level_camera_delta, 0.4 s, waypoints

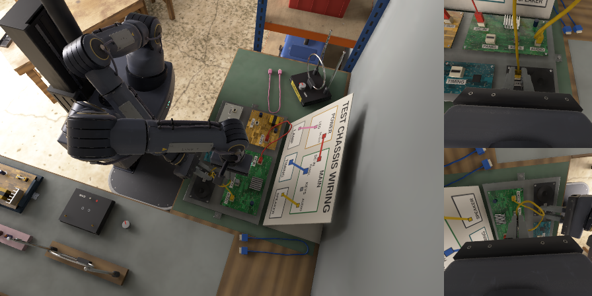R 4 864 332, -2 100 -7, -95 0 32, 2. L -72 985 382, 70 67 -24, -33 0 -95, 13. Base. Camera 1029, -2 90 44, 100 3 0

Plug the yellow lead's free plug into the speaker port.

R500501500500500500511 L500499501500500499515 B500500500
